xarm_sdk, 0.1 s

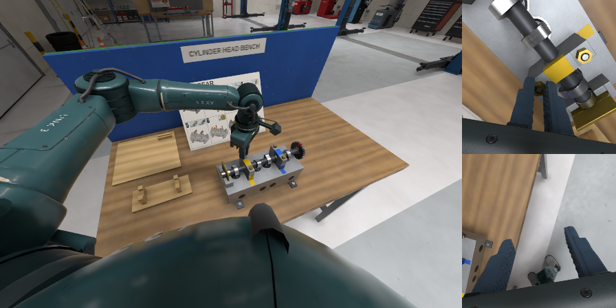R 376 -418 389, 28 -15 -95, -51 -86 -1, 58. L 469 32 159, 0 0 -100, -93 36 0, 12. Base. Head 10 49. Camera 106 14 567, 65 12 -75, 18 -98 0
right.set_servo_cartesian([376.2, -417.7, 389.2, -179.3, -18.5, -30.8])
right.set_gripper_position(452)
left.set_servo_cartesian([468.9, 32.4, 159.5, -179.7, -0.1, -110.8])
left.set_gripper_position(93)
base.move(0.0, 0.0, 0.0)
head.move(10.1, 48.6)

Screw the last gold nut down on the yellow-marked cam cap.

right.set_servo_cartesian([376.3, -417.7, 389.1, -179.3, -18.5, -30.8])
left.set_servo_cartesian([468.9, 32.5, 159.6, -179.7, -0.1, -141.3])
left.set_gripper_position(0)
